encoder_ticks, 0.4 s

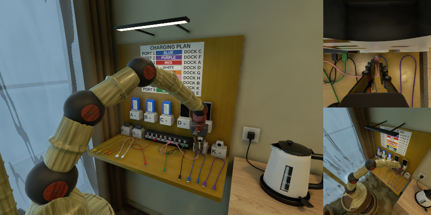R joints 25 29 22 73 7 45 -29, 697 -288 50, 19 0 -98, 0 -100 0, 11. Torso joints 98. Base. Camera -181 -457 552, 87 42 -26, 43 -90 0
2335,2383,2303,2878,2123,2562,1714,11,98,0,0,2048

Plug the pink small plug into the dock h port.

2328,2401,2294,2858,2105,2578,1748,0,98,0,0,2048
